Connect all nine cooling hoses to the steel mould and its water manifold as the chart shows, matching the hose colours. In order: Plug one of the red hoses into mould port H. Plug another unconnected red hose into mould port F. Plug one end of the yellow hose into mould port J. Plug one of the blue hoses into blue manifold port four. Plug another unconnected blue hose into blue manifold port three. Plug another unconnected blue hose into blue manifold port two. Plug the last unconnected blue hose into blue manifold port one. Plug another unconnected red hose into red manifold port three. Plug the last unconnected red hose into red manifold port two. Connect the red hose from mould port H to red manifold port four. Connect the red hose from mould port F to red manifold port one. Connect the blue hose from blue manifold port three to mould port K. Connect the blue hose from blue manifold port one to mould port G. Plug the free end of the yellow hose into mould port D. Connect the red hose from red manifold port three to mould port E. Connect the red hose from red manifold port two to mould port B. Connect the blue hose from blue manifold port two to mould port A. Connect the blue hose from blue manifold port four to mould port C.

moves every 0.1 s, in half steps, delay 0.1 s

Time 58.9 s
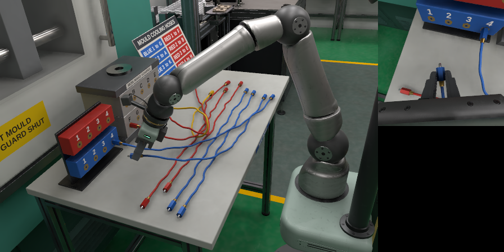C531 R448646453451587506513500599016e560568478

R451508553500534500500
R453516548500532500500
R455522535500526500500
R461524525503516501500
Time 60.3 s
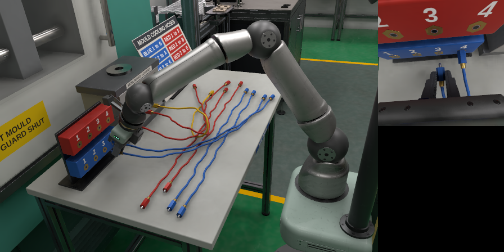C531 R432652467454586521541499591016e542577480

R478502510
R483500507
R485500506
R486498508
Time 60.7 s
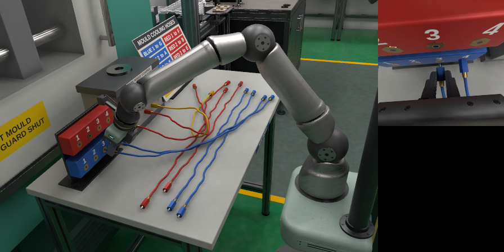C531 R427652469455587521541499591016e539579481

R485500506
R483500507
R481500508499500503500
R480500509
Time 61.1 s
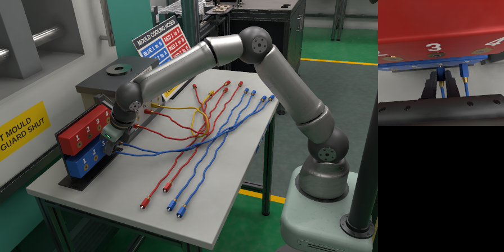C531 R426652470456587521542499591016e536581481

R481500508
R484500509
R486500508
R489500506
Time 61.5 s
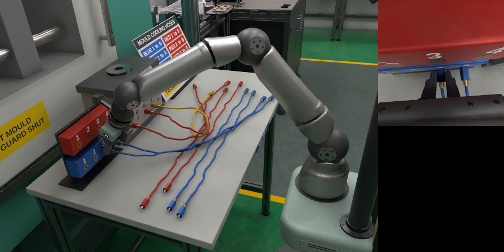C531 R424652471456587520541500591016e535582482

R495500503
R498500501
R500500500
R502500499
hold
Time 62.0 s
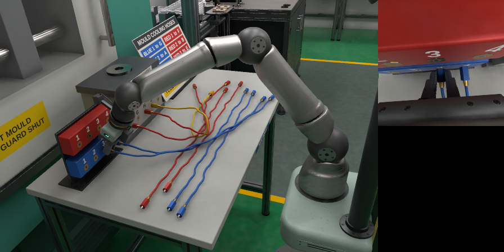C531 R424652471454587521541500591016e536581482

hold
R502500499500500500515
R502500499500500500513
hold
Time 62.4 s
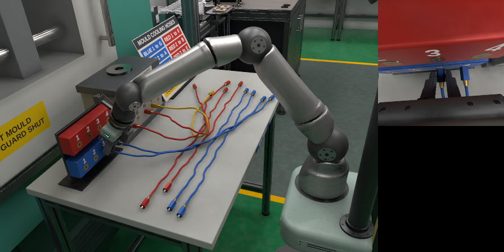C531 R424652471454586521541500591031e536581481

hold
R506490499500498500500
R517470493500496500500
R526460486500486500500
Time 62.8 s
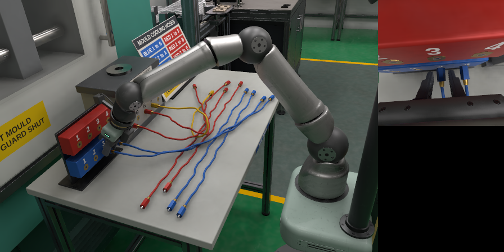C531 R425652470454586521541500591029e537580481

R531460477500474500500
R537472471500468500500e543476518
R544486463500464500500
R544496460499464498500
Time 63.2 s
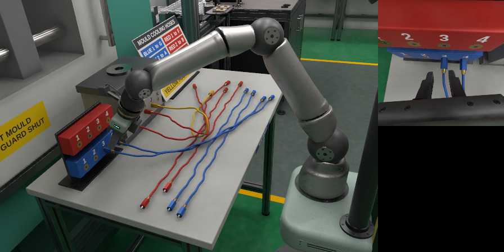C531 R432643465451586513525500597029e546575483

R543500457499464498500
R543502457500464500500
R544502456500464500500
R544502456499462498500
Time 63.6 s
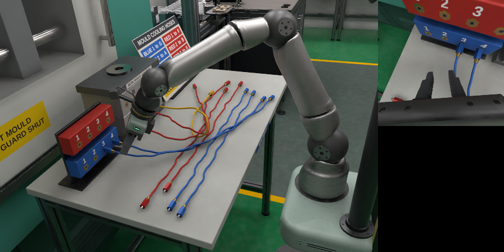C531 R442643456449586499497500600029e555571485

R544502458499464498500
R545502458500464500500
R544502456500464500500e519500524
R545502458499464498500
